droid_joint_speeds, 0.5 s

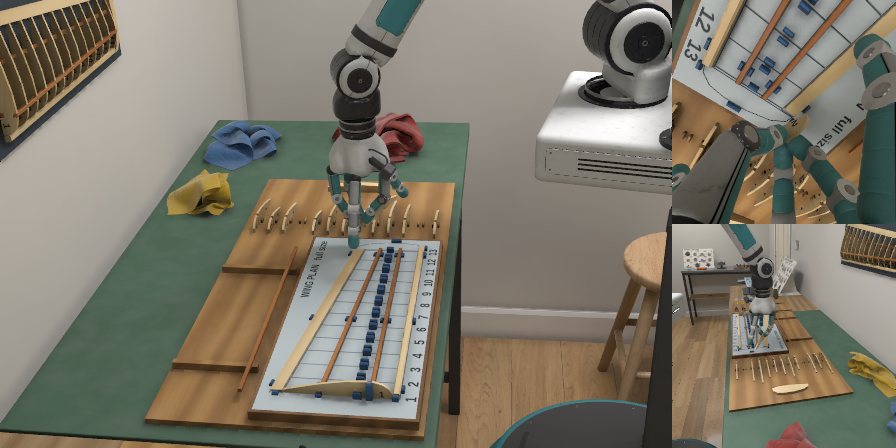R joints -31 27 119 -1 34 38, 448 235 93, 0 -1 -100, 99 -11 0, 2, tips 0 -8 146, 89 -29 145, 7 8 147, -6 7 147, -99 -32 141. Torso joints 717. Base. Camera -86 1622 840, 34 -82 -46, -93 -36 -5

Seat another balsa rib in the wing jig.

[-0.36, 0.08, -0.15, 0.02, 0.06, -0.51, 1.00, 0.000, 0.000, 0.000, 0.000, 0.000, 0.000, 0.000, 0.000, 0.000, 0.000, 0.000, 0.000, 0.000, 0.000, 0.000, 0.000, 0.000, 0.000, 0.000]
